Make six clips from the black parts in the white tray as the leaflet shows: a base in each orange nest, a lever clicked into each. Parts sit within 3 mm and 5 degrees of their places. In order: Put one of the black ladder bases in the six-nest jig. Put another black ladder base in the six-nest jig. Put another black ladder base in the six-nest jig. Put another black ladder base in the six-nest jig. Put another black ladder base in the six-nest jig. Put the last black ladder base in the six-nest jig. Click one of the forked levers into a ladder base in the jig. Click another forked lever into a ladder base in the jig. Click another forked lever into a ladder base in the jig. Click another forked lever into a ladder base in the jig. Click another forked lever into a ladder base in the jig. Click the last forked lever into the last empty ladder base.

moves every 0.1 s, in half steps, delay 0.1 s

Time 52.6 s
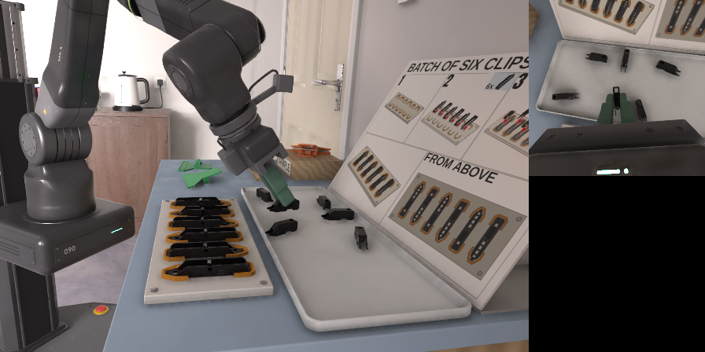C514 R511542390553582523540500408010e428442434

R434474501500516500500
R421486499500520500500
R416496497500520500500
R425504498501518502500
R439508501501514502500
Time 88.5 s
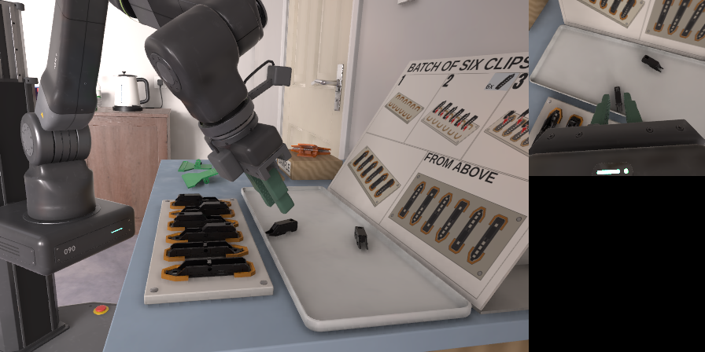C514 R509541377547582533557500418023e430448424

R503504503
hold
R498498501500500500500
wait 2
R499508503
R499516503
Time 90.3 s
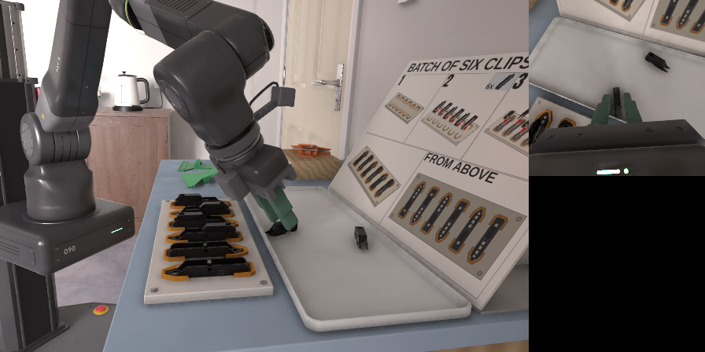C514 R510547377547581534558500419023e433450422

hold
hold
R499496503
R499484503
R497468499
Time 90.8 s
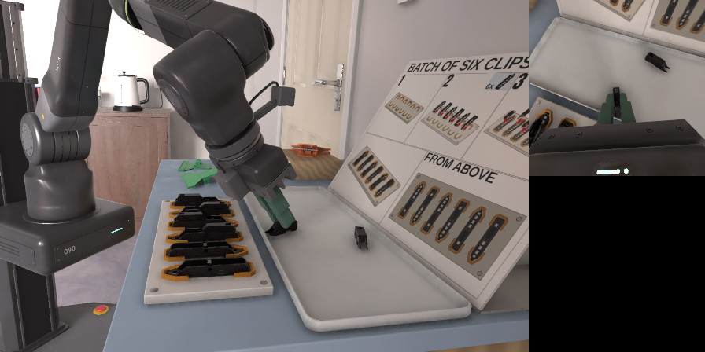C514 R510546378547581534558500419010e433450422

R487460483500506500500
R478464463500516500500
R465472440500524500500
R455482423500530500500
R449490414500534500500
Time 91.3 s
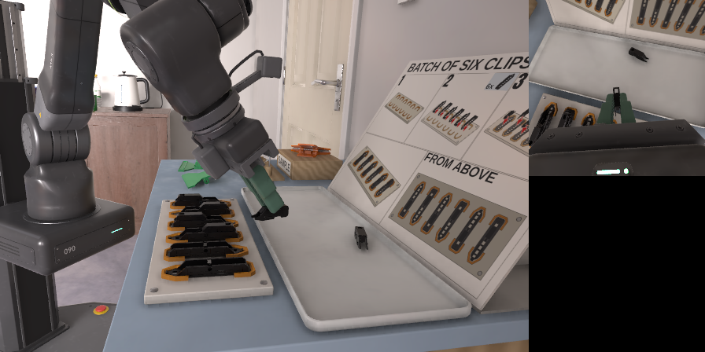C514 R504538367551581527547500412010e428448422

R451498414500536500500
R457506424500530500500
R465510440498524501500
R478510463498516501500
R487510483500508500500
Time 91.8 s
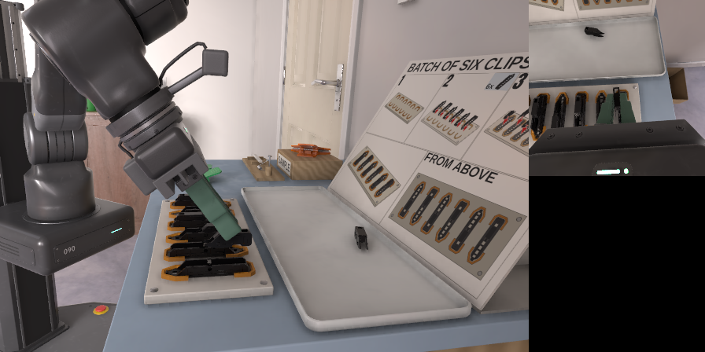C514 R493539347557582512521500402010e422449415

R494508496500504500500
R498502501
hold
hold
R501502502
R500508500
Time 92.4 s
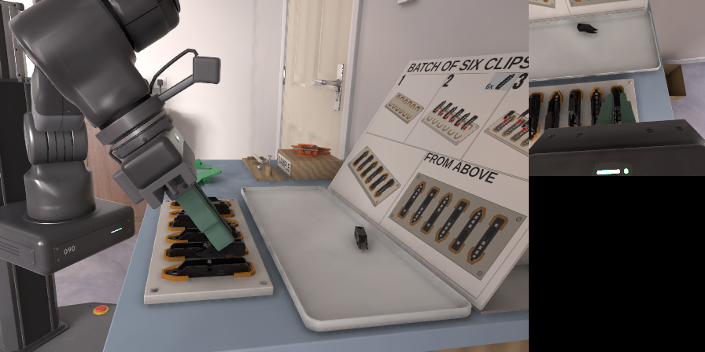C514 R492540345557582511518500402010e422449414

R500508500
R499506503
hold
R498502505
R500502504
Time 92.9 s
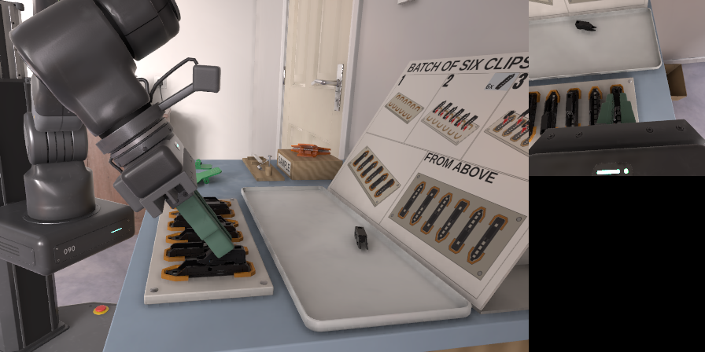C514 R492542345557582511518500402010e422450413

R500500504
R499502503
R500504500
hold
hold
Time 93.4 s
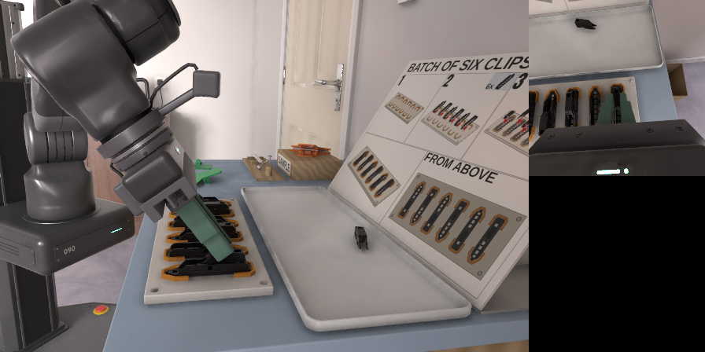C514 R492544345557582511518500402010e423450413

hold
R499506503
R499514503
R499516503
R499522503
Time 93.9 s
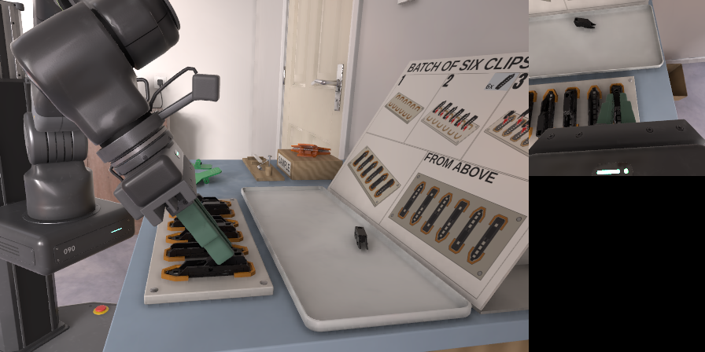C514 R492544345557581511518500402010e423450413

hold
hold
R501514504
R501508504
R501502504
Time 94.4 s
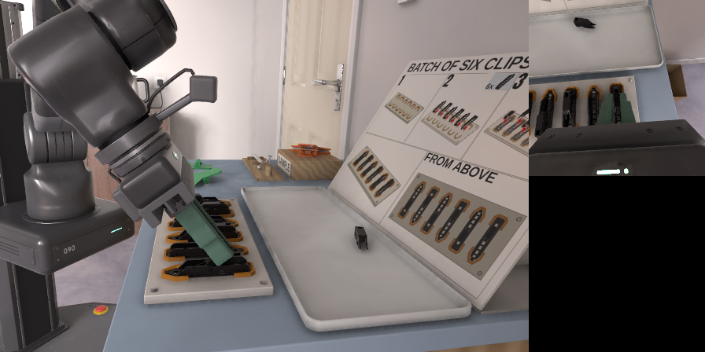C514 R492545345558581510518500402010e423451412

R501500504500500500500
hold
hold
R500500504500500500513
hold
hold
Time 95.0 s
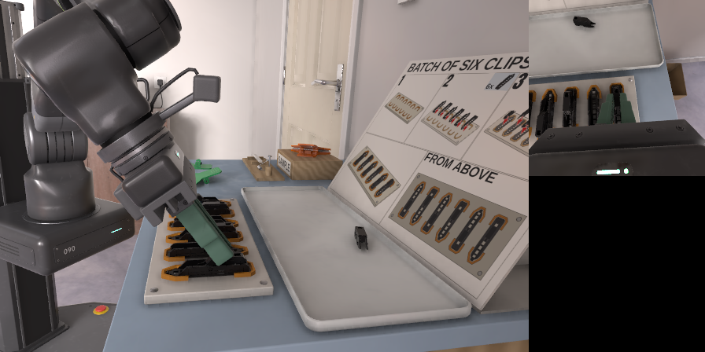C514 R492545345557582510518500402010e423450413

hold
R501496502
hold
R501492502500502500500
R503480503500506500500
